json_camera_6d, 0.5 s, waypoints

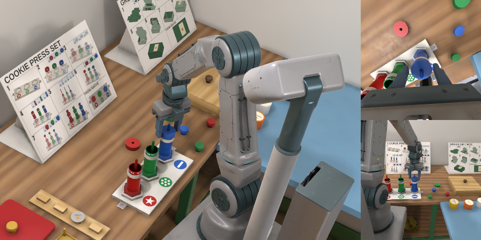R -39 32 1857, -14 75 65, 82 -28 50, 58. Base. Camera 1367, 13 -75 -65
{"arm": {"position": [-0.039, 0.032, 1.857], "rotation": [-0.554, -0.604, 0.573, 0.821, -0.282, 0.497], "gripper": 0.058}, "base": [0.000, 0.000, 0.000]}

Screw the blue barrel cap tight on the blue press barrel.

{"arm": {"position": [-0.040, 0.032, 1.856], "rotation": [-0.991, -0.098, -0.087, -0.001, -0.659, 0.752], "gripper": 0.058}, "base": [0.000, 0.000, 0.000]}
